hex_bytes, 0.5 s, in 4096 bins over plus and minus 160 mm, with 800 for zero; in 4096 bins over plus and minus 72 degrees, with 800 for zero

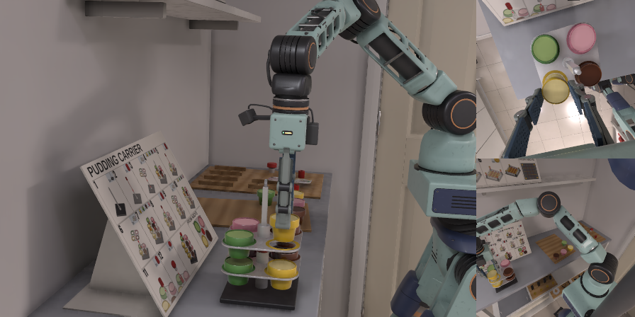R 94 294 962, 0 100 0, 17 0 99, 53. Base. Camera 474, 1 20 98, 100 -3 0

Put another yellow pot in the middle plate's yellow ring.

80B7F69D280080080083E800800800
